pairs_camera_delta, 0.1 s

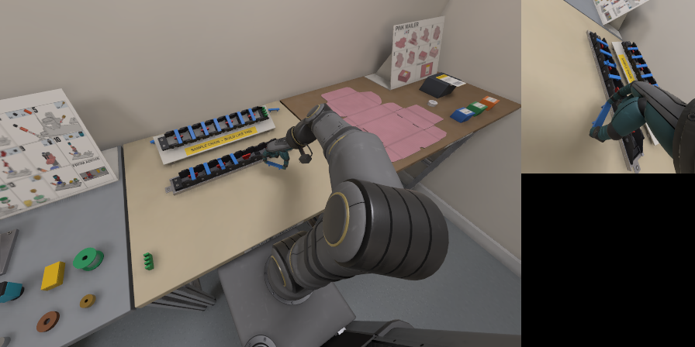R 48 -32 610, 1 63 78, -92 -30 26, 34, tips 13 8 104, 12 72 105, 6 38 53. Base. Head -27 52. Camera 1375, 0 -62 -78

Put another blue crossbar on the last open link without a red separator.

position x=-31 y=-45 z=+31 rotation rx=+0.5 ry=+13.3 rz=+17.6 grip=-15 thumb thumb_x=+0 thumb_y=+11 thumb_z=-1 index index_x=+1 index_y=-11 index_z=-1 middle middle_x=+0 middle_y=+0 middle_z=+0 | base forward=+0 left=+0 turn_left=+0.0
